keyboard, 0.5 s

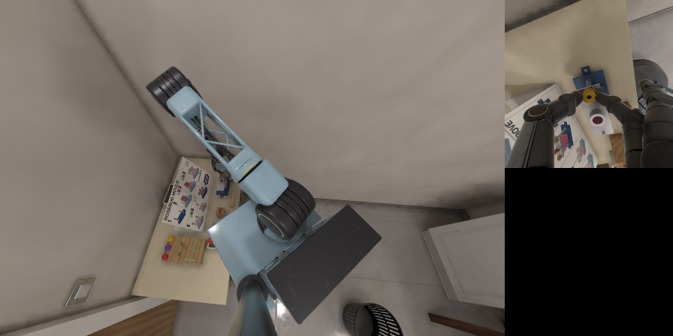R -214 1068 583, -1 100 -1, 90 0 -43, 21, tips 0 -22 175, 30 95 176, 0 22 178, -30 96 176. Base. Camera 1181, 0 86 50, 100 0 0

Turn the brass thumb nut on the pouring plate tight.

> w1 e23 x15
